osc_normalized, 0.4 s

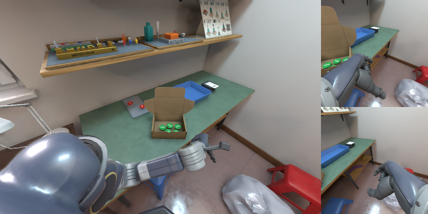R 461 -344 261, 17 62 -76, 97 -26 1, 28, tips 15 17 124, 15 77 125, 7 43 75, -10 41 66, -22 39 60. L 468 -24 128, 33 -52 -79, -88 -47 -6, 71, tips 15 12 123, 15 -105 124, 6 -44 74, -10 -40 66, -22 -39 59. Base. Head 31 40. Camera 104 43 627, 65 40 -65, 52 -85 0

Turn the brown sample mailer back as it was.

[0.001, -0.001, -0.001, 0.000, 0.000, 0.000, 0.41, 0.000, 0.000, 0.000, 0.000, 0.000, 0.000, 0.000, 0.000, 0.000, 0.000, 0.000, 0.000, 0.000, 0.000, 0.000, -0.001, -0.002, 0.000, 0.000, 0.000, 0.000, -0.49, 0.000, 0.000, 0.000, 0.000, 0.000, 0.000, 0.000, 0.000, 0.000, 0.000, 0.000, 0.000, 0.000, 0.000, 0.000, 0.203, -0.411, 0.371, 0.000, 0.000]
